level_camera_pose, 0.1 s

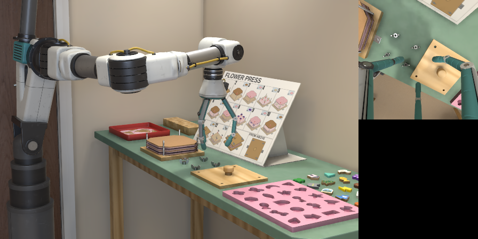R 104 428 1802, 0 100 1, 48 1 -88, 82, tips 0 -47 200, 40 23 200, -42 24 200. Base. Camera 518, 0 19 98, 100 0 0
R526607700500600501548501412082t500500500i500500500m500500500 B500500500

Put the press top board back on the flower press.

R534608686500600500548500412061t500512500i489494500m511494500
